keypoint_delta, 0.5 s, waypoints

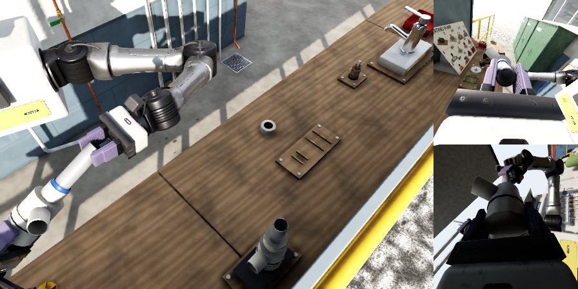R -390 614 253, 68 -47 57, 15 84 51, 67. L -249 515 374, -71 -7 -70, -69 -16 71, 31. Base. Camera 901, 0 80 60, 100 0 0

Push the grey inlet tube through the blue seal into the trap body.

R500501506554552475450446517 L492505493521505479478495523 B500500500
